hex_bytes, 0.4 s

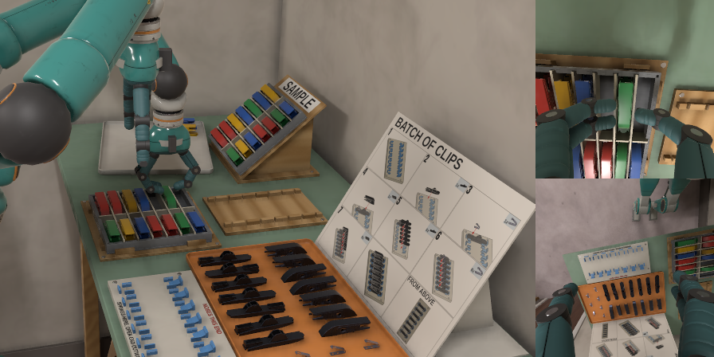R -166 432 1132, 0 100 0, -20 0 98, 126, tips 0 -75 146, 12 74 147, -12 74 147. L -170 704 1540, 0 100 -1, 94 1 33, 22, tips 0 21 130, 12 -18 131, -12 -18 131. Base. Camera 1545, 2 40 92, 100 -5 0

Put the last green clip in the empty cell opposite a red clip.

8008008008008008000008008008008008008008008008008027FF849800800800D788007EE7F48008087FD80080A7FD800800800
